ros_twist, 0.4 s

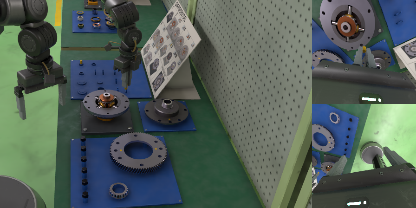R 420 -361 311, 0 0 -100, -73 -69 0, 110. L 618 86 146, -1 0 -100, 55 83 0, 11. Base. Camera 707 -1318 987, 2 83 -55, 100 3 9

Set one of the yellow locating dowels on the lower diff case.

right_twist: {linear: {x: 0.000, y: 0.000, z: 0.000}, angular: {x: 0.00, y: 0.00, z: 0.00}}
right_gripper: {position: 0.110}
left_twist: {linear: {x: 0.013, y: -0.029, z: -0.084}, angular: {x: 0.00, y: 0.00, z: 0.00}}
left_gripper: {position: 0.008}
cmd_vel: {linear: {x: 0.000, y: 0.000}, angular: {z: 0.000}}
